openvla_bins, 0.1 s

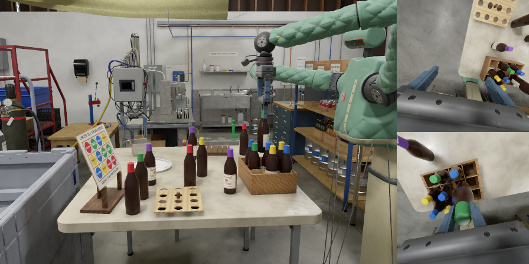R 372 -91 1839, 1 98 20, -7 -20 98, 33. L 268 -153 1342, 1 98 20, -4 -20 98, 110. Base. Camera 667, -1 -98 -20

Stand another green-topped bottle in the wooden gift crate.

128 130 124 128 127 128 0 128 128 128 128 128 128 255 128 128 128
